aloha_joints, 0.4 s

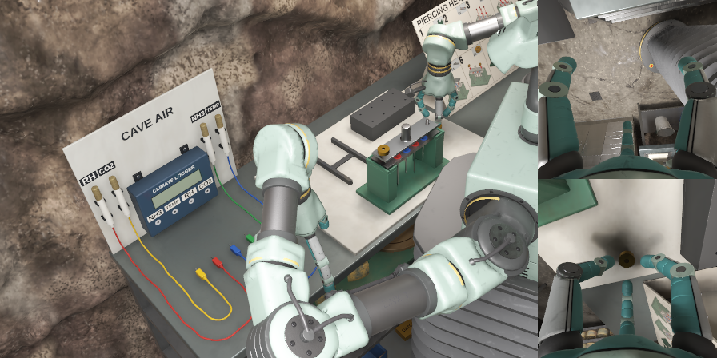R joints 79 86 -96 110 -123 88 -115, 351 -497 63, 0 0 -100, 39 -92 0, 43, tips 0 -29 146, 26 15 146, -26 15 146. L joints 122 64 -86 127 -109 135 -73, 324 299 346, 0 0 -100, 0 -100 0, 142, tips 0 82 147, 71 -41 147, -71 -41 147. Torso joints 427. Base. Camera -70 863 1159, 45 -59 -67, -86 -50 -14
[2.123, 1.122, -1.510, 2.216, -1.908, 2.358, -1.269, 1.00, 0.000, 0.082, 0.147, 0.071, -0.041, 0.147, -0.071, -0.041, 0.147, 1.387, 1.506, -1.681, 1.914, -2.139, 1.543, -2.002, 0.30, 0.000, -0.029, 0.146, 0.026, 0.015, 0.146, -0.026, 0.015, 0.146, 0.427, 0.000, 0.000, 0.000]

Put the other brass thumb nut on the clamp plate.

[2.123, 1.122, -1.510, 2.216, -1.908, 2.358, -1.269, 1.00, 0.000, 0.082, 0.147, 0.071, -0.041, 0.147, -0.071, -0.041, 0.147, 1.344, 1.491, -1.699, 1.897, -2.133, 1.471, -1.952, 0.31, 0.000, -0.029, 0.146, 0.027, 0.015, 0.146, -0.026, 0.015, 0.146, 0.427, 0.000, 0.000, 0.000]
